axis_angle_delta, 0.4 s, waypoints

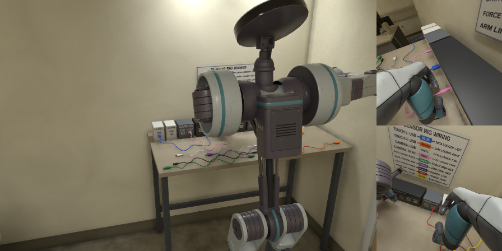R 725 -450 217, 2 27 -96, 100 -8 0, 11, tips 24 36 133, 26 80 135, 9 54 92. L 847 -146 40, 26 -19 -95, -4 -98 19, 11, tips 24 -36 133, 26 -81 135, 9 -55 93. Base. Camera -950 515 817, 91 -21 -36, -23 -97 -2

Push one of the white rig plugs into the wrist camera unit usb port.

right position: 0.0 0.0 0.0; gripper: 1.1; thumb: 0.0 -0.1 0.0; index: 0.0 0.0 0.0; middle: 0.0 0.0 -0.1
left position: -0.4 -0.1 2.3; rotation: 0.06 0.09 -0.99 0.5; gripper: 1.1; thumb: 0.0 0.0 0.0; index: 0.0 0.1 0.0; middle: 0.0 0.0 0.0
